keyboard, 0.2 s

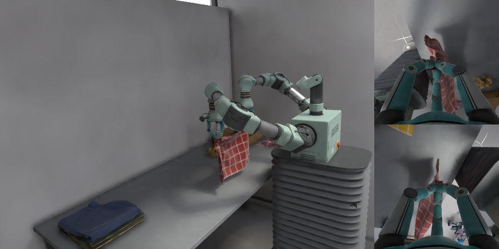R 327 404 1614, -1 100 0, 62 0 -79, 1, tips 0 -9 146, 8 2 145, -6 6 146. L 119 406 1345, 0 100 0, -92 0 38, 3, tips 0 5 147, 8 -7 146, -11 -6 143. Base. Camera 1492, -2 24 97, 100 8 0

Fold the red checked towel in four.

R> d3 r6 s4 e1 z43 L> r5 s2 z39
